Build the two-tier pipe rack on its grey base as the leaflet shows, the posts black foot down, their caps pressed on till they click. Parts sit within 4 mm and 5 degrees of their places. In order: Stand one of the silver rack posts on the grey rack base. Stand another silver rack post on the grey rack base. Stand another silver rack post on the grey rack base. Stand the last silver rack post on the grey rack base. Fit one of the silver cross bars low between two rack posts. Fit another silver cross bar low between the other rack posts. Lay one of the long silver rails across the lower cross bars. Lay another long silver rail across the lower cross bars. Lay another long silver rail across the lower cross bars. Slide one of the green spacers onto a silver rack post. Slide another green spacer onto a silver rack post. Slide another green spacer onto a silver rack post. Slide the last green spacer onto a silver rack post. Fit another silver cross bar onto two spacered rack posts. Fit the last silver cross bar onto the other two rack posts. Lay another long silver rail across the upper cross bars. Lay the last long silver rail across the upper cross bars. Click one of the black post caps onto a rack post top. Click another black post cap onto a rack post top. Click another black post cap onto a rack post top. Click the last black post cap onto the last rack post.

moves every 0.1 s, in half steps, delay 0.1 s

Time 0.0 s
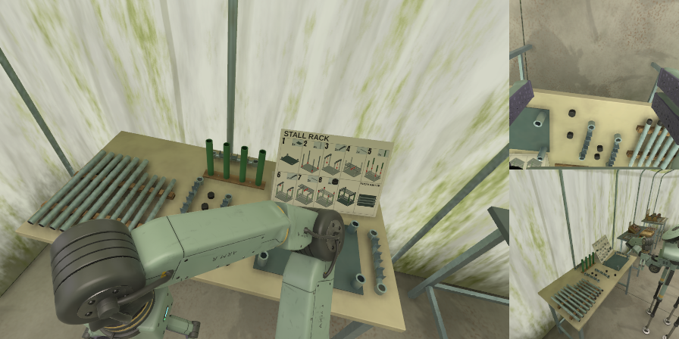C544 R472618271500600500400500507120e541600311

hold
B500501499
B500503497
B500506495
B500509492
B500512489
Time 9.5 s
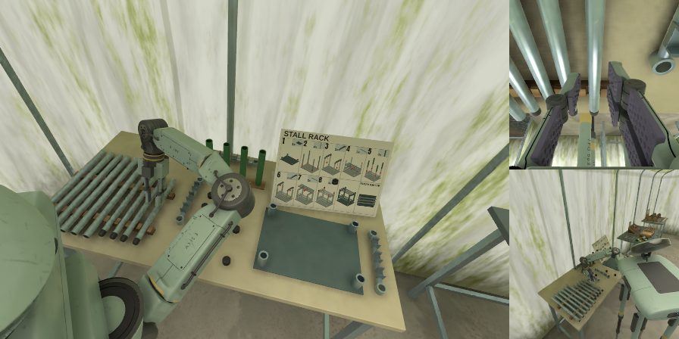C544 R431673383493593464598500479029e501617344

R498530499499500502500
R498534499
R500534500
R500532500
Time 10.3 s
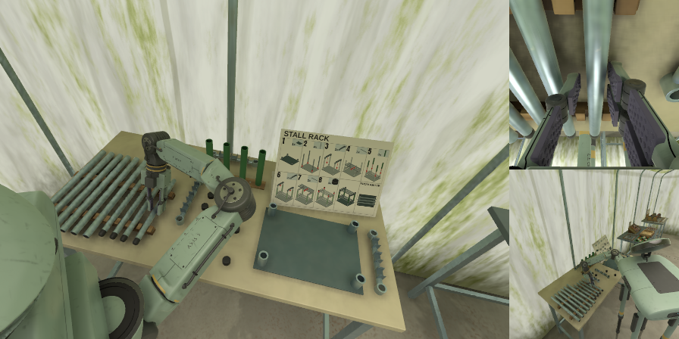C544 R430685383492593463598500479029e502623345

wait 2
R500498500500500500471
hold
R500500500
hold
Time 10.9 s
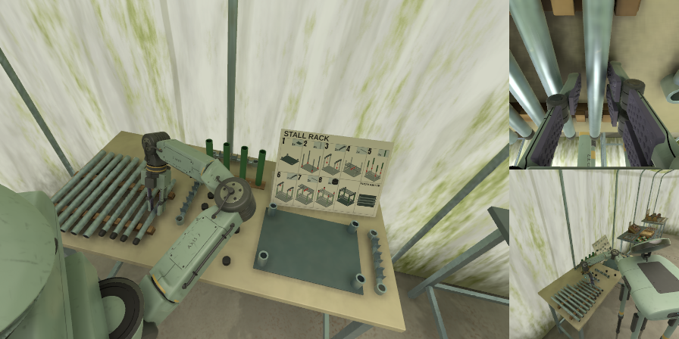C544 R430685383492593463598500479025e503623346

hold
hold
hold
hold
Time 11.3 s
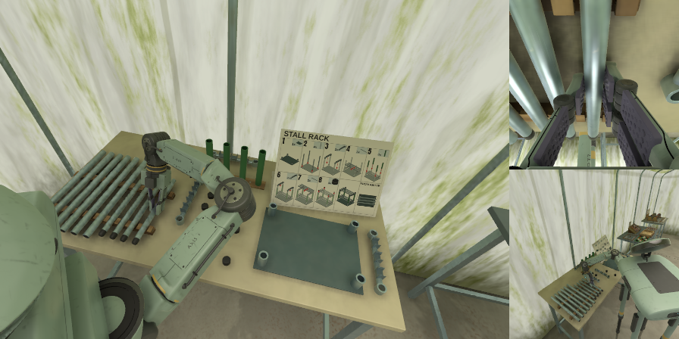C544 R430685383492593463598500479018e503623346

hold
hold
R500486500
R500468500
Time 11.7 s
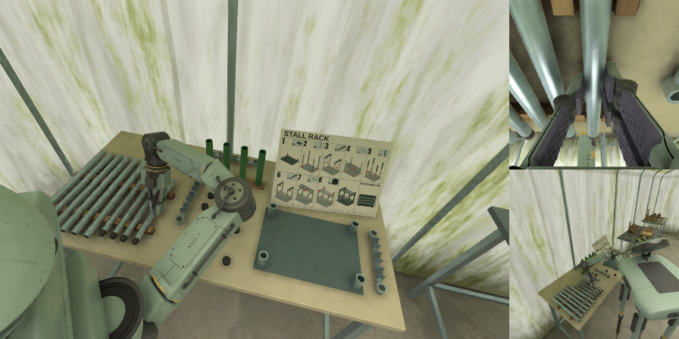C544 R430685383492593463598500479018e503623346

R502446501
R512432501504502498500
R539430502511510496500e521464463
R568438505518516494500e545484449
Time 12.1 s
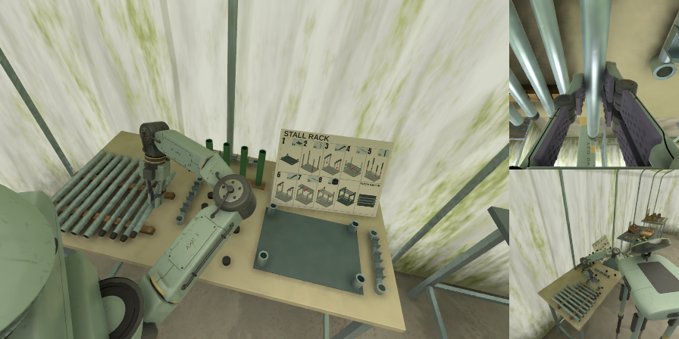C544 R432673383492594465598500478018e502618343

R586444504522520492500e555490436
R594448503523522490500e552476424
R597454500521522489500e546472419
R598460498521522489500e547500430
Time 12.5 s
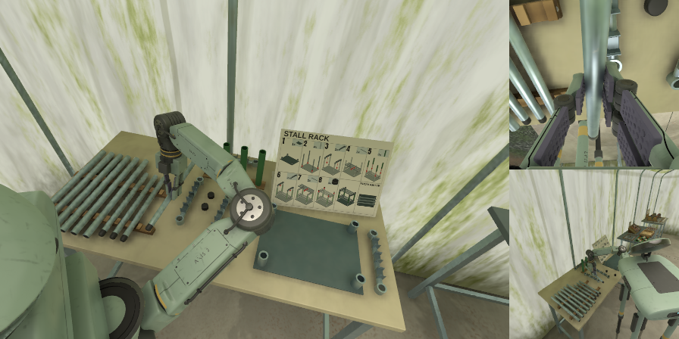C544 R451662384494598483593499463018e513613330

R600466499521522489500e546510432
R602468499521522489500
R602468499521522489500
R604468500520522488500
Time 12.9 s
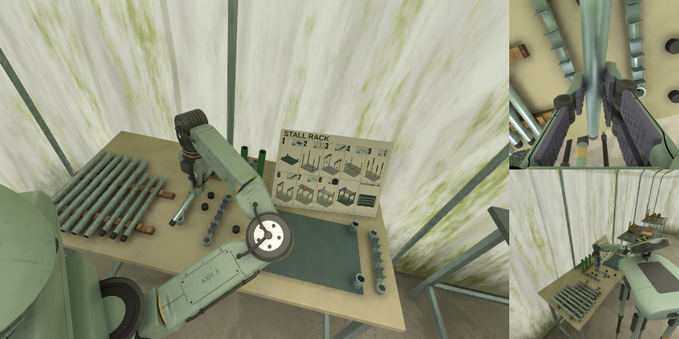C544 R473654383500600499585499448018e522613314

R603470502520522488500
R603472502520520488500
R601472501518520486500
R606472501520520485500
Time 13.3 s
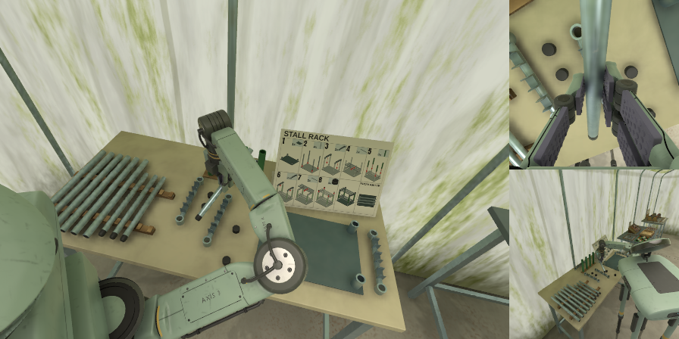C544 R495648384510599514576501435018e527611298

R604472503520520485500e508502451
R604470503520520485500
R606470504518518484500e513518467
R604472503518516481500e516528477
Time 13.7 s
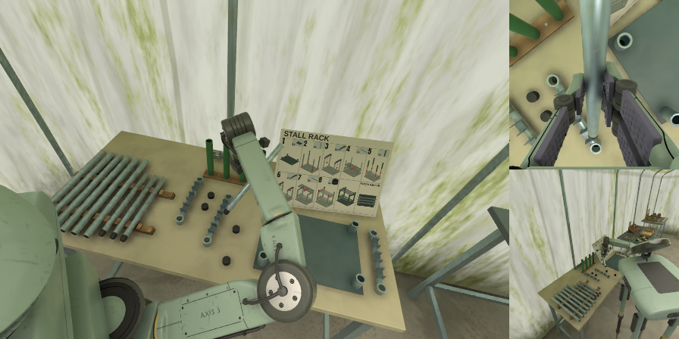C544 R517642384523594525566504425018e528610287

R606474504518518481500e511522476
R604474503518516481500
R606474501516516480500
R604478500516514480500
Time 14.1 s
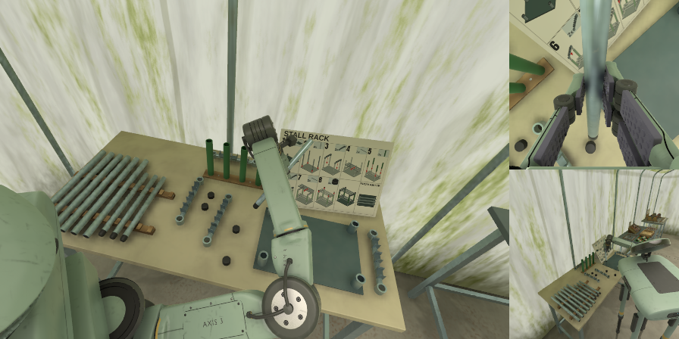C544 R540636385539586532557505418018e531614282

R607480500516512477500
R609482497514512475500
R603484495514512475500
R609488491514512473500
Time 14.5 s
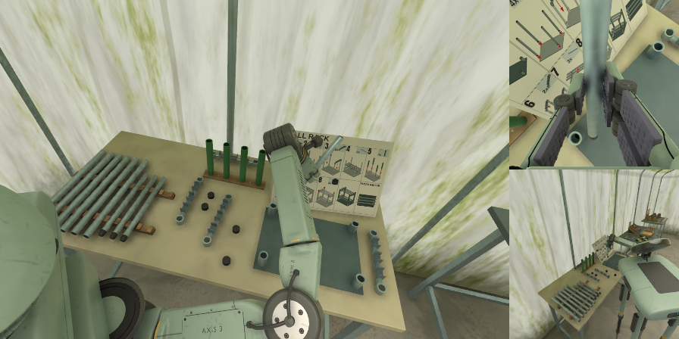C544 R563632384555575536550505413018e531615277

R607494490514508473500
R608500485511508473500
R606504481509508472500
R601508478509506472500
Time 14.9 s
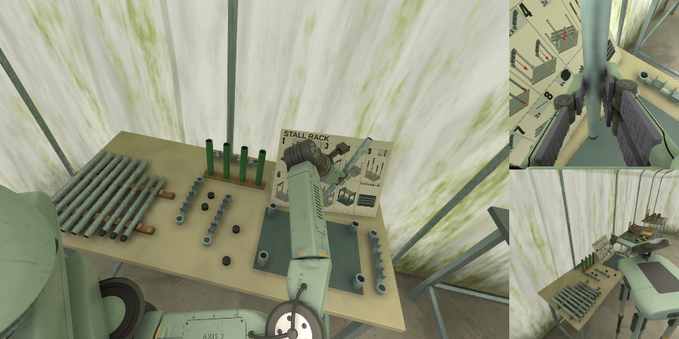C544 R586631381571560538544504410018e532619272

R599514474508504471500
R591518475505504474500
R570518479504504478500
R543514488504502485500
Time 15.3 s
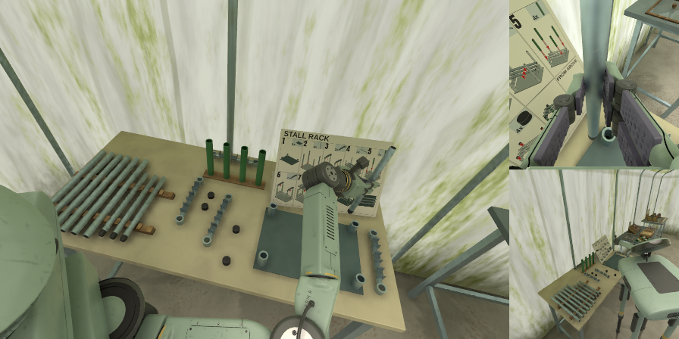C544 R607634376583542537541500409018e534625268

R518508494
hold
hold
R499498502
R499500502
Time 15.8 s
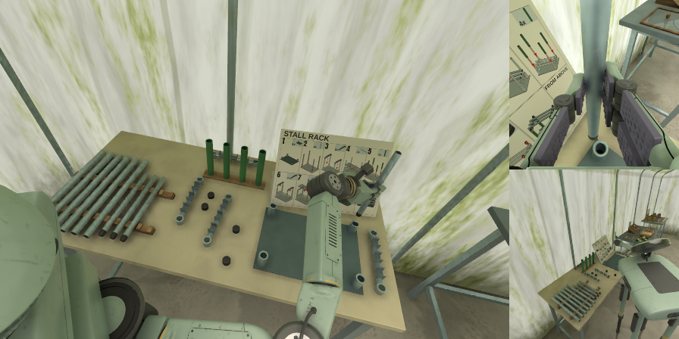C544 R611636374585538537541499409018e535628266

R496504492
R491510483
R489514476
R490516477
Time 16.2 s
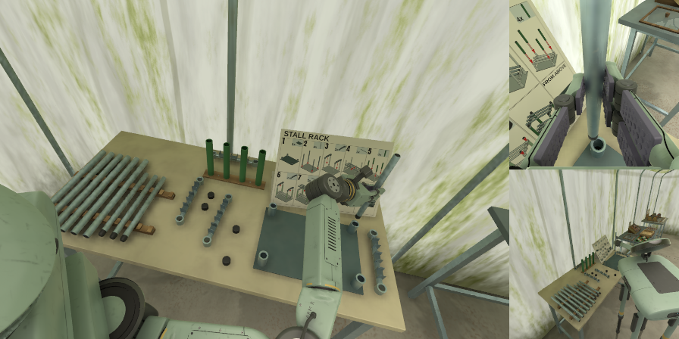C544 R610637372585538537541499409018e534629264

R494518485
R497518495
R500518500
R500518500
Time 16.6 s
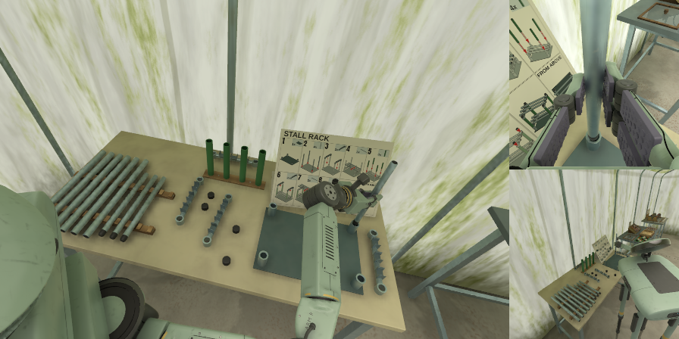C544 R609641369585538537541499409018e534631260

R500522500
R500528500
R500536500
R499538502
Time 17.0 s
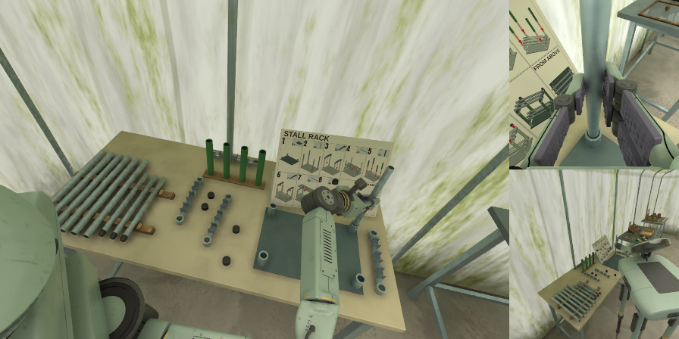C544 R609646370585538537541499409018e535633260

R497532500
R497526500
R500520500
R500516500
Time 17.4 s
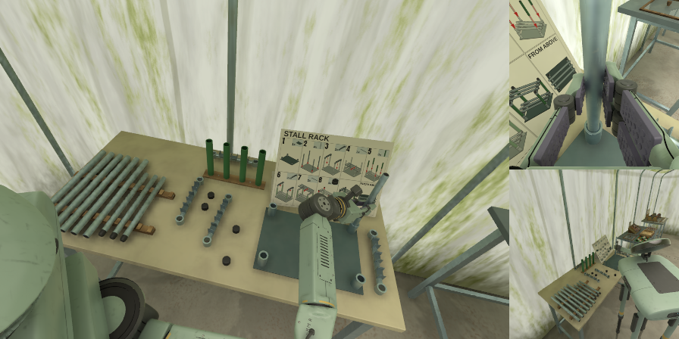C544 R609653370585538537541499409018e535638259

hold
R500506500
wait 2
R500506500500500500517
hold
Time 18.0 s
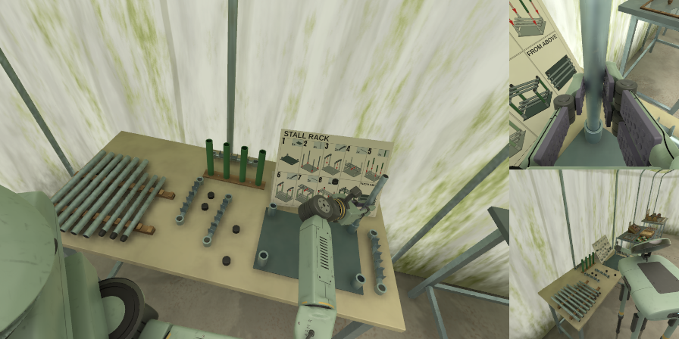C544 R609654369585537537541499409018e535639259

hold
hold
hold
hold
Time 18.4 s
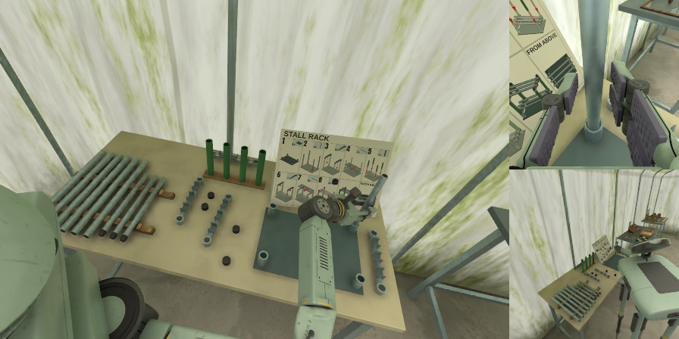C544 R609655370585537537541499409035e535639259

R494496498
R481488492
R464478484e492480478
R444472477e487474467
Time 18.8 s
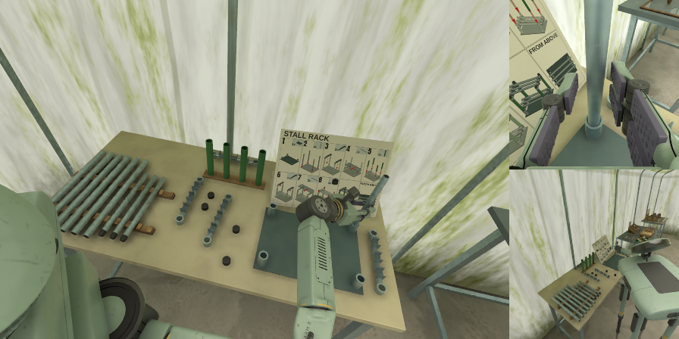C544 R606653368585537537541499409035e535639258

R426474478493496505494e485466468
R407484488483490512500e483452476
R394492499475486519500
R389500505471484521500
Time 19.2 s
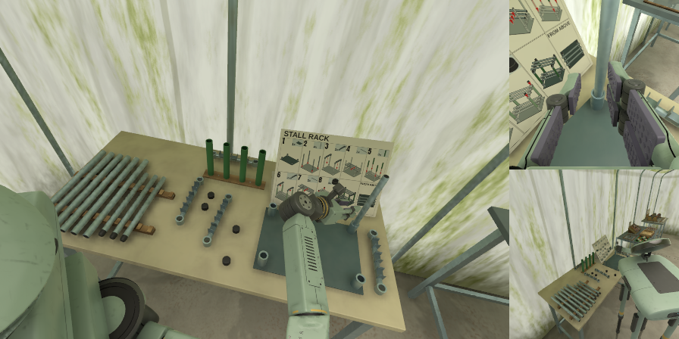C544 R589648365581544538545494411029e532631252

R387504508470484522500
R389508509471484523500
R386510512470484525500
R388512514470486525500e510492549
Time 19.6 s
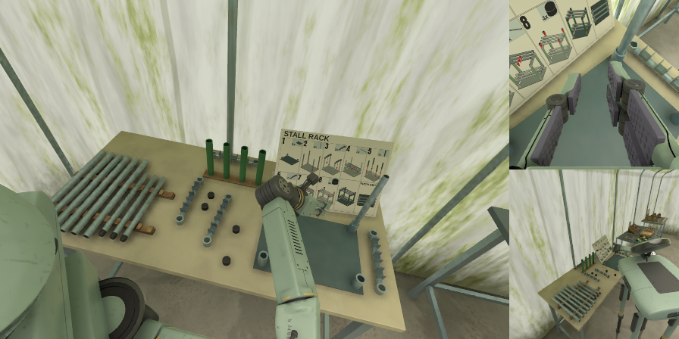C544 R565649366568564536557485419029e530621254

R391512516472486523500e516502558
R388514516473486525500e509490560
R388512516472486526500e502478565
R388512516470486525500
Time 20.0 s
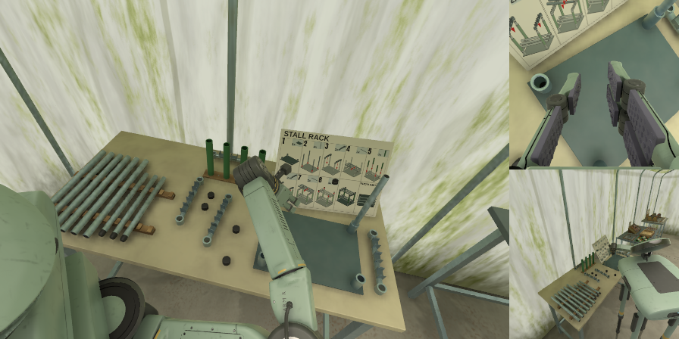C544 R542652369553580527567480429029e531619264

R387512518470484525500
R388512519473486525500
R386512520473486525500
R390512518473486525500
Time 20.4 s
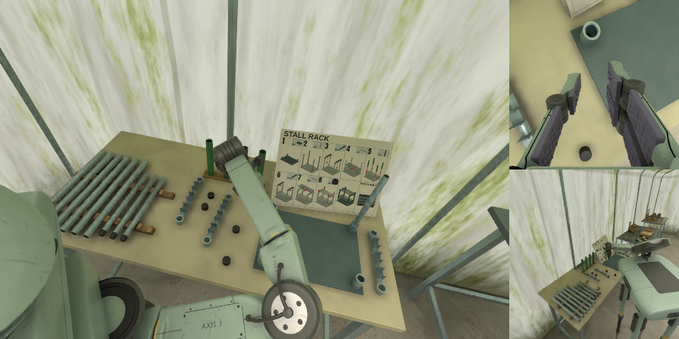C544 R518654373536592514578479441029e531614280

R387512518473486525500
R390510518474488523500
R390510518474488523500
R390510518477488523500e479512588
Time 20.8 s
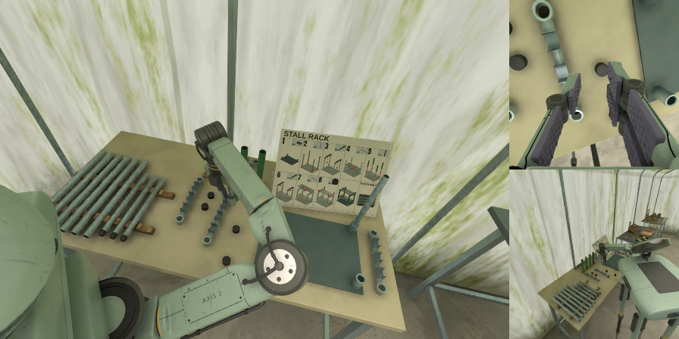C544 R494657376519598498586482453029e527612298

R388512516477486523500
R390512518478488521500e464502581
R391512516480488520500e458496576
R389512515481488518500e458508579
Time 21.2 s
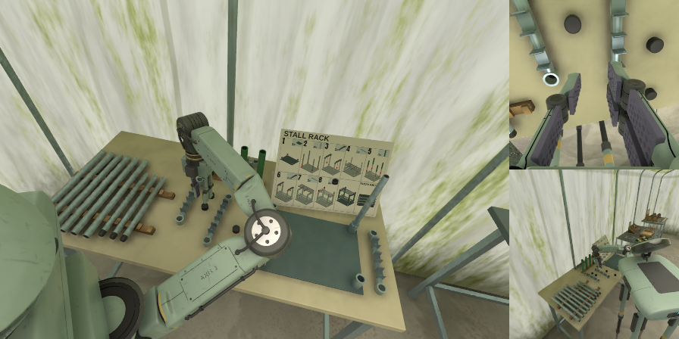C544 R471659380505598482592489464029e521613316

R392516515482490516500
R395520514483492515500
R393522513486490515500
R397526511490492513500
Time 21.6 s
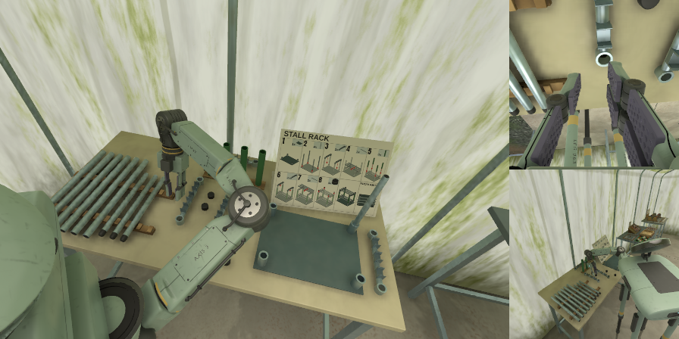C544 R448663383496595469596495472029e511616333

R396532510493492509500
R400538511495492506500
R417536509
R445528505500498503500
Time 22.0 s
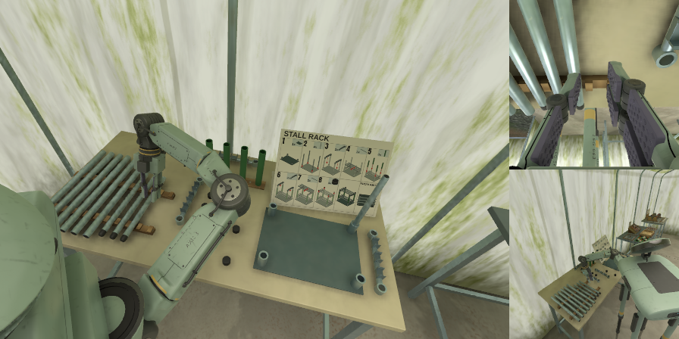C544 R426670385493593463598499478029e500621347

R470516502
R489506501
R497502500500500500500
R500500500
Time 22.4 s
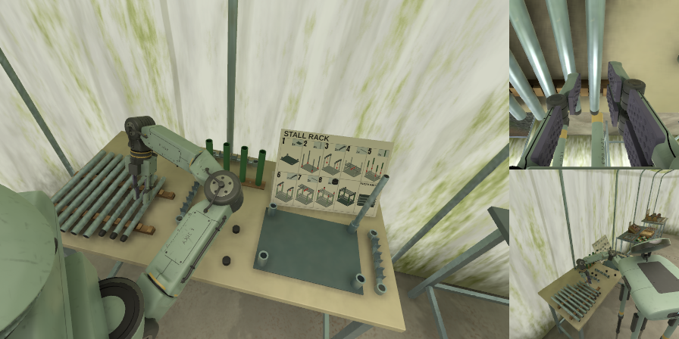C544 R420673385492593463598500479029e495622351

hold
R503504500
R503516500
R504526501
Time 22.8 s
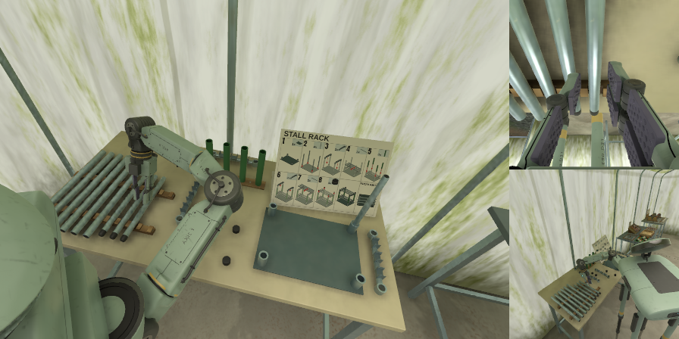C544 R420674385492593463598500479029e495623351

R504532501502498501500
R503534500
R500536500500500500500
R500532500
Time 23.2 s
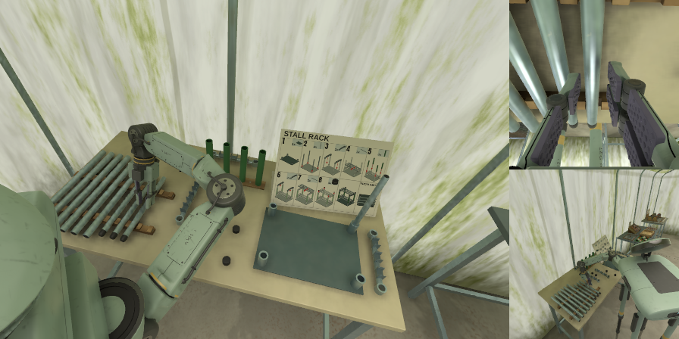C544 R421680385492593464598500480029e496626351

R500526500
R500518500
hold
hold
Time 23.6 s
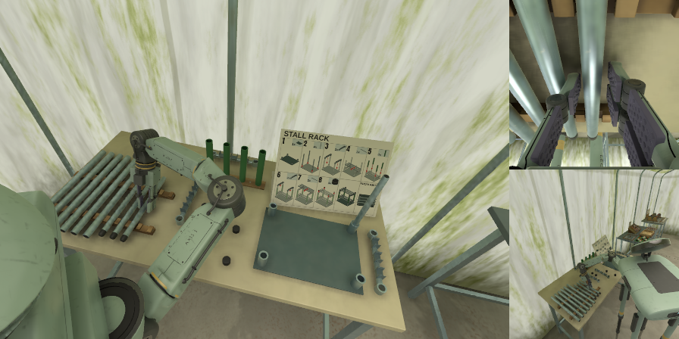C544 R421685385492593463598500479029e497628352

hold
R497500500500500500489
R494500501500500500471
hold
hold
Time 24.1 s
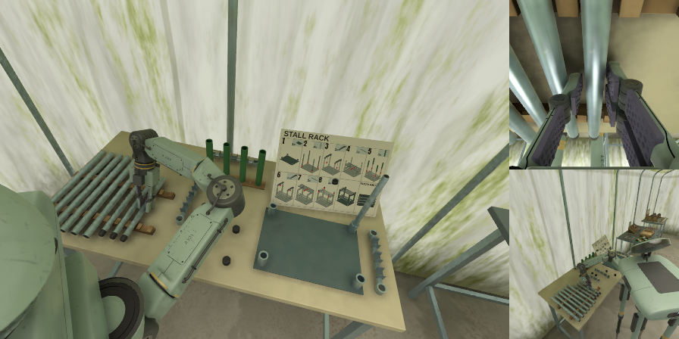C544 R420685385492593463598500479022e496628352

hold
hold
hold
hold
